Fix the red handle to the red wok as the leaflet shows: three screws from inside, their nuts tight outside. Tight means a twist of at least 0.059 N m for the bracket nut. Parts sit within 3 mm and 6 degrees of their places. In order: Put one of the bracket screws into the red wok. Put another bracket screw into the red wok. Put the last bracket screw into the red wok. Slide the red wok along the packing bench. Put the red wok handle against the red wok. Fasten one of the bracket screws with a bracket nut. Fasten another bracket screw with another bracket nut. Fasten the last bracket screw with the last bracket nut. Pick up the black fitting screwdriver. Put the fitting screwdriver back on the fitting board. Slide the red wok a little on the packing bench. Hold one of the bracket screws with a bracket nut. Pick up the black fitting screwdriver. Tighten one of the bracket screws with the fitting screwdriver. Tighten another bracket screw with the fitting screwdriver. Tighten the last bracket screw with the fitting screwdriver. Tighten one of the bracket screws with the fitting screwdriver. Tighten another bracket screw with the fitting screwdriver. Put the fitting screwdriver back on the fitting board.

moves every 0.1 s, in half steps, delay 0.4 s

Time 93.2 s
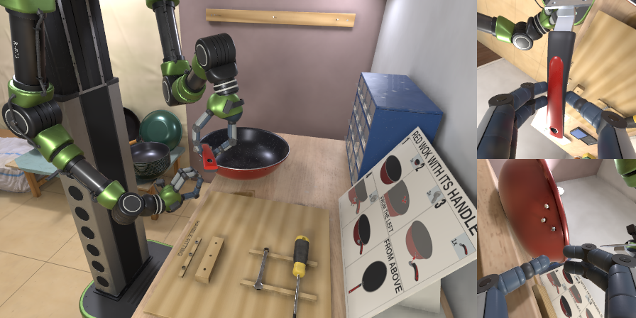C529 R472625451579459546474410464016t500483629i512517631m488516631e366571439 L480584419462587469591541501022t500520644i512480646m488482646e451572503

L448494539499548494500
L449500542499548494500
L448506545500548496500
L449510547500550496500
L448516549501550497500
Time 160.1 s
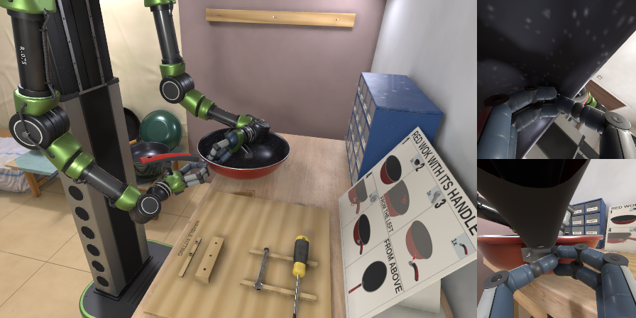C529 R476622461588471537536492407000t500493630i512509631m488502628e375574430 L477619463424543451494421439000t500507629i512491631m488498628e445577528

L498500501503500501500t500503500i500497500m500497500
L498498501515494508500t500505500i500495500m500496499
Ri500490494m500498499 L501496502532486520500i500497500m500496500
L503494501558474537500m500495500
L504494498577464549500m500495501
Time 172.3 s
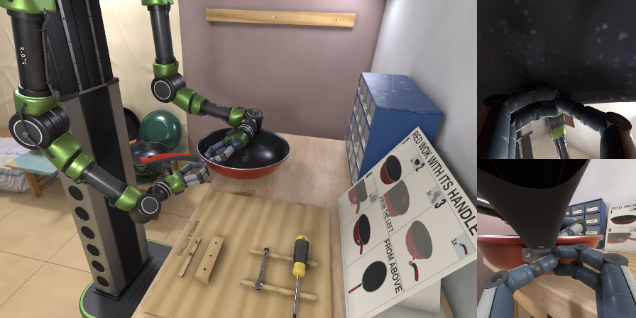C529 R476622461588471537536492407000t500493630i512508631m488502628e374574430 L477619462421542455532466412000t500507628i512491630m488497628e437577531

L498500501472514483500
L498500501
L498500501494504496500
hold
hold
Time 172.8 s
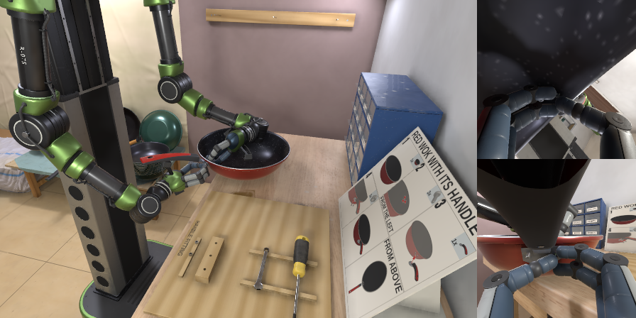C529 R477622461588471537536492407000t500493630i512508631m488502628e374574430 L477619463424544452499425434000t500507628i512491630m488497628e443577529

hold
Lt500497498i500504498
Lt500500501i500501500m500501500
Lt500502500i500498500m500498500
L500498500503498501500t500503500i500497500m500497500
L501496502516492510500t500504500i500496500m500496500
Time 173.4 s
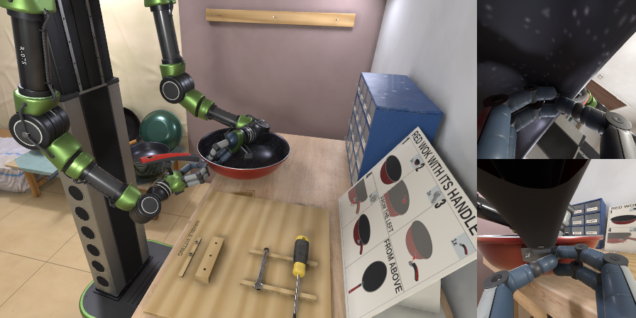C529 R477622461588471537536492407000t500493630i512508631m488502628e375574430 L477619463424543451494421439000t500507628i512491630m488497628e445577528

L503496501532484520500i500498500m500494501
L503494501558474537500t500503501m500495502
L502494499577464549500m500496502
L501494497589458559500m500497501
L501496497592454562500t500501501m500498501
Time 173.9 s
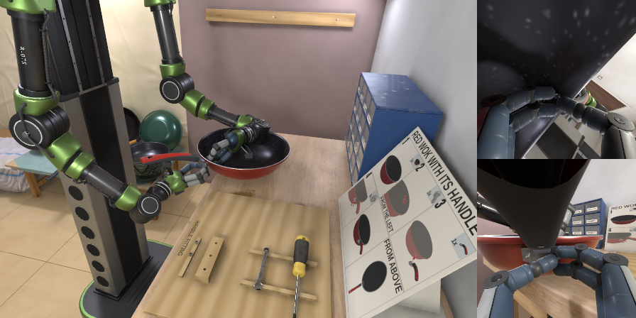C529 R476622461588471537536492407000t500493630i512508631m488502628e375574430 L477619463424544451496422437001t500510628i512489631m488494628e444577528

L502496495593450564500
L502498495592448567500
L502498495592446567500
L503500496591446565500
L503500496592444562500
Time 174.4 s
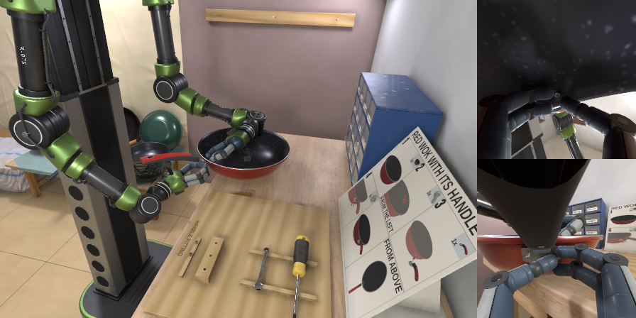C529 R476622461588471537536492407000t500493630i512508631m488502628e375574430 L478618463421541456533467411007t500513629i512488631m488489630e438577531

L505500496594444561500
L505500496595442559500
L504502498595444559500
L504504498596444556500
L504504498598446555500
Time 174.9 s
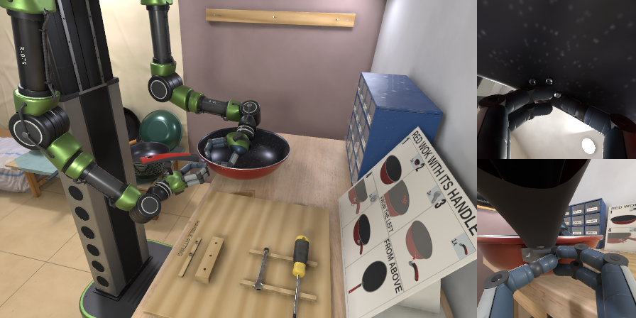C529 R476622461588471537536492407000t500493630i512508631m488502628e375574430 L478618462419535452559537428008t500513630i512488631m488488631e433577533

L502504499591452551500
L499504498582458545500
L497504499557472530500
hold
L498500501
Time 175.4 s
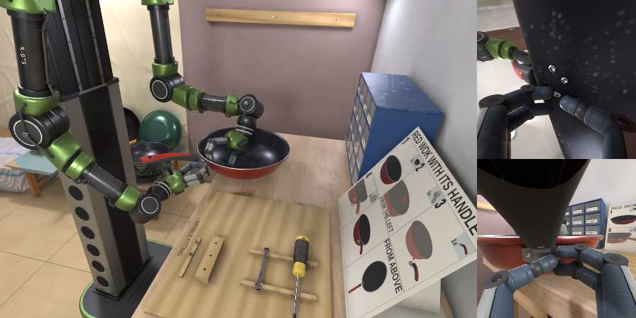C529 R476622461588471537536492407000t500493630i512508631m488502628e375574430 L479619461426537444543590503008t500513630i512488631m488488631e436577532

hold
hold
hold
Lt500498499i500501499m500501499
L497500499t500496498i500503499m500503499
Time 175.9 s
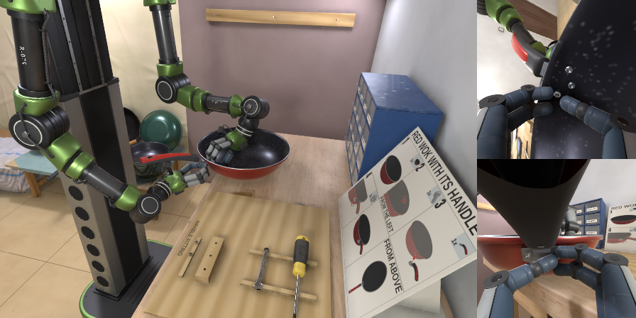C529 R476622461588471537536492407000t500493630i512508631m488502628e374574430 L479620461428543445520588543008t500513630i512488631m488488631e441577528

Lt500494496i500505498m500505498
Lt500493496i500506498m500506498
Lt500494497i500505498m500505498
L498500501497500499500i500505498m500504498
L498500501491504495500t500496498
L498498501484508490500i500506497
